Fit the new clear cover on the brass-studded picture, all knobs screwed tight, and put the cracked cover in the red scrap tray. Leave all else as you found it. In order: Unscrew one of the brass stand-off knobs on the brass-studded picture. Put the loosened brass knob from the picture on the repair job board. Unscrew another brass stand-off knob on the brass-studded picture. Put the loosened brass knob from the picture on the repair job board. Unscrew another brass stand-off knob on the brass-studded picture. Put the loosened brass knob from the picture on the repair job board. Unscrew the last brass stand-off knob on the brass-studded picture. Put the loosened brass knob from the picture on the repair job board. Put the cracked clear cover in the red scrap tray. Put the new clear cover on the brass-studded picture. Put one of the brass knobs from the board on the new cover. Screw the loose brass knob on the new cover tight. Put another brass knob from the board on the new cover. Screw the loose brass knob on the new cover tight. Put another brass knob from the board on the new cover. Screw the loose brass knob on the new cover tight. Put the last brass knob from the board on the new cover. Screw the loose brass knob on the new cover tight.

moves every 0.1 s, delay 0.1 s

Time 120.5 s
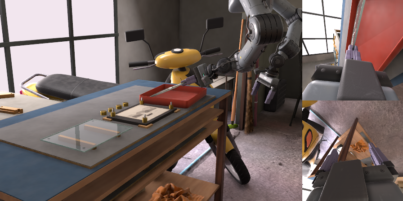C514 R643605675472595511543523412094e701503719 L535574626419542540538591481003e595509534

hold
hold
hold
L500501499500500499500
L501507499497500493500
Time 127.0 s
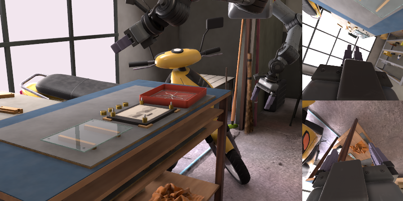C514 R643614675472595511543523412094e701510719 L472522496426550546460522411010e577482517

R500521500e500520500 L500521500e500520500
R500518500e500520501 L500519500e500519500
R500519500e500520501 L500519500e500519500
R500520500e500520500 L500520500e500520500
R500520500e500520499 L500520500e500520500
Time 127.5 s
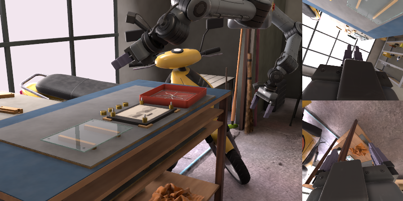C514 R643626675472595511543523412094e700521719 L472534496426550546460522411010e577493517

R500519500e500519500 L500519500e500520500
R500519500e500519500 L500518500e500519500
R500520500e500520500 L500520500e500519500
R500520500e500520500 L500520500e500520500
R500520500e500520500 L500520500e500520500
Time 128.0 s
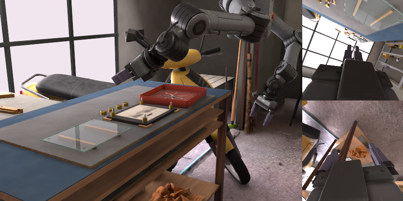C514 R643637675472595511543523412094e700532719 L472545496426550546460523411010e577504517

R500519500e500519500 L500519500e500520500
R500518500e500519500 L500518500e500519500
R500519500e500519500 L500519500e500519500
R500519500e500519500 L500519500e500519500
R500519500e500519500 L500519500e500519500
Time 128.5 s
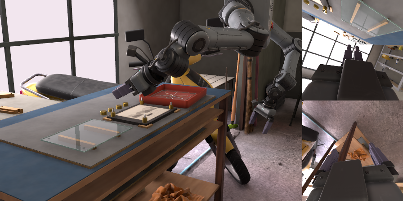C514 R643648675472595511543523412094e700543719 L472556496426550546460522411010e577515517

R500519500e500519500 L500519500e500519500
R500518500e500519500 L500519500e500519500
R500519500e500519500 L500519500e500519500
R500519500e500519500 L500519500e500519500
R500519500e500519500 L500518500e500519500
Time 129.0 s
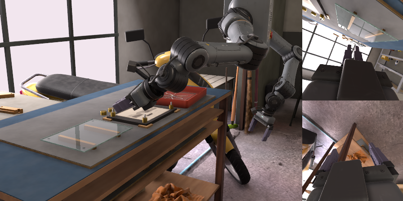C514 R643658675473595511543523413094e700554719 L472566496426550546460522411010e577526517

R500519500e500519500 L500519500e500519500
R500518500e501519500 L500518500e500519500
R500514500e502518501 L500514500e500518499
R500509500e502513501 L500509500e500513500
R500505500e501506500 L500505500e500506500
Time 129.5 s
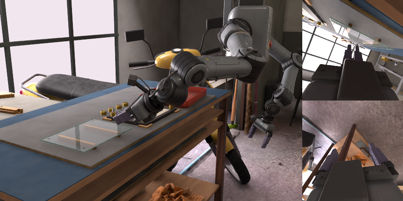C514 R643667675472595511543523413094e701565719 L472575496426550546460523411010e577537517

hold
hold
R500500500
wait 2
L501502500505497499500
L502504501514493497500
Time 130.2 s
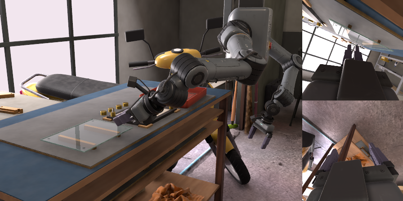C514 R643668675472595511543523412094e701566719 L472576496426550546461523411010e577538517

L503507503525488494500
L504508504536483491500
L505510505544482489500e507520506
L505511505547483488500e509518506
L506511504547486487500e506516507
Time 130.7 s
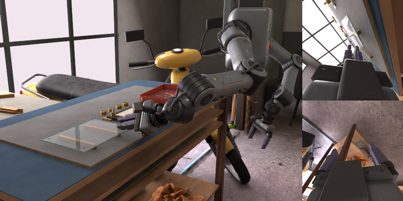C514 R643668675472595511543523413094e701566719 L474580498420532550492577437010e579547519

L506511504546488487500e502516507
L504514503534492491500e501512505
L502518501517497496500e499505504
L501515500505499499500e497502501
Le499501501
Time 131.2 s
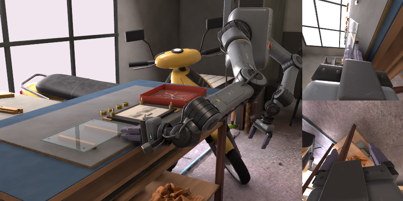C514 R643668675472595512543523412094e701566719 L477588500416515552513599492010e580554522

hold
hold
L499500501
L495500503
L490500505
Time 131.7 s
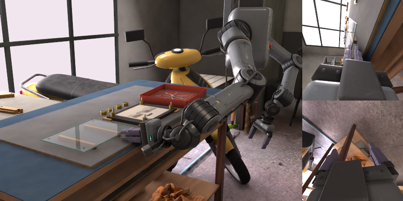C514 R643668675472595511543523412094e701566719 L476589500416515552513599492010e580554522

L489500507500500499500
L490500506500500500500
L495500503501500502500
L498499501503500504500
L500498500503500505500
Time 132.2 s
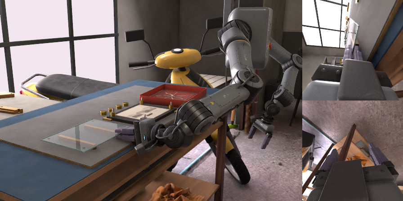C514 R643668675472595511543523412094e701566719 L472589503416513552511599493010e578556523

L500498500503500505500
L500499500502500504500
hold
L500500500500500500500
L500500499500500499490
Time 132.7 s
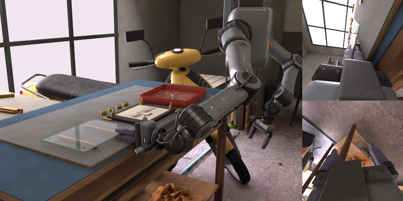C514 R643668675472595511543523412094e701566719 L472588503415506552505600497010e576557524

hold
hold
hold
hold
hold
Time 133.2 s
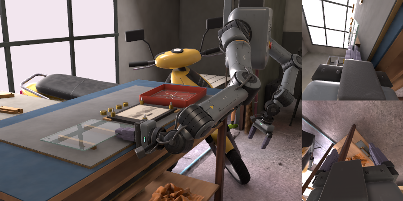C514 R643668675472595511543523412094e701566719 L472588502415506552505600497003e576556524

hold
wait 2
L500501501
hold
L500502501
hold
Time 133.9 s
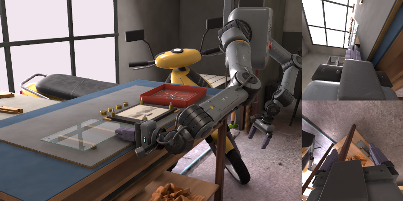C514 R643668675472595511543523412094e701566719 L472588502415505552505600497003e576557524

hold
hold
L500490501500500500500
L500478501
L502469504501500502500
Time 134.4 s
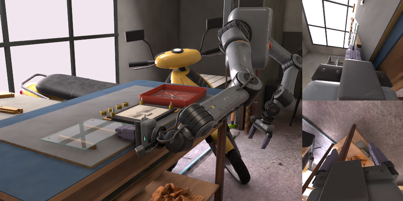C514 R643668675472595511543523412094e701566719 L472586503415506552505600498003e577557524

L506469510501500504500
L516481526
L526493540501500502500e535541529
L531499547e535542536
L530500548501501503500e533536537
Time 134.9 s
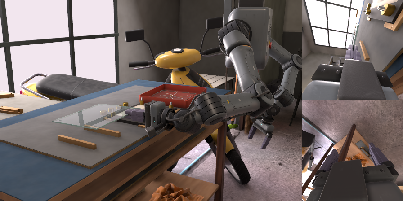C514 R643668675473595512543523412094e701566719 L480576516414504551503600499003e591569532

L528499546e533529537
L528498545e538518534
L529499547501501502500e539513535
L530500548e534513539
L529500547e530512542
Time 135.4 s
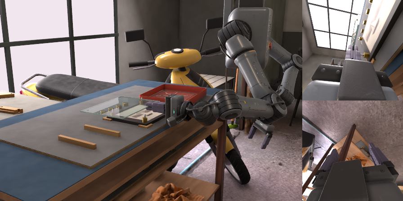C514 R643668675473595511543523412094e701566719 L497576541414501552501600500003e612583552

L529500546e528509544
L528500545501501502500
L526501541
L518508527
L508514513
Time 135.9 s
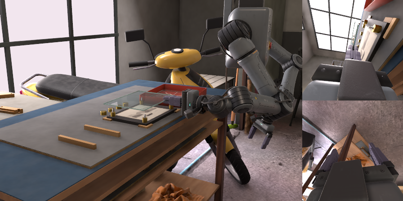C514 R643668675473595512543523413094e701566719 L513577565415500552500600501003e628587575

L501510503
L499503500500500501500
L500500500
hold
L500499500500500501500
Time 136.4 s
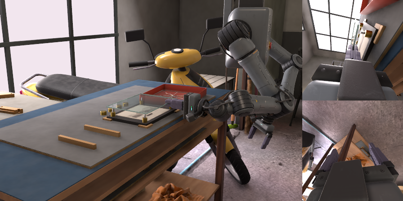C514 R643668675472595511543523412094e701566719 L514580567415499552500600501003e630587579

hold
L499498499
hold
L500499499
L500499499500500501500
hold
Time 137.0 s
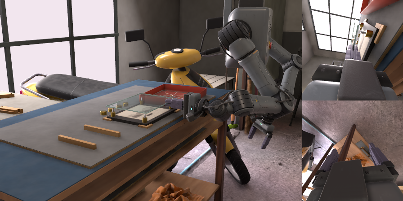C514 R643668675472595511543523412094e701566719 L514580566415499552499600501003e630587579

hold
L500503500
L500507500
L500508500
L500507500
L500505500
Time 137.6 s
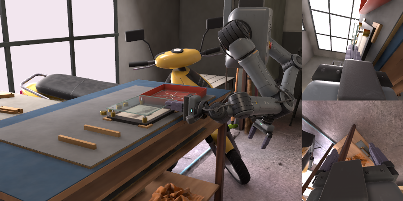C514 R643668675472595511543523412094e701566719 L514582566415499552499600501003e630587579

hold
hold
L500499500
hold
L500503500
L500507500499500499510
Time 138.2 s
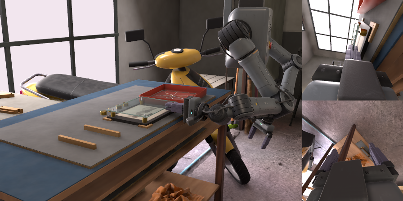C514 R643668675472595511543523412094e701566719 L514584566415499552499600501003e630587579

L500505500499500499506
hold
hold
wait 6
L501501500
hold
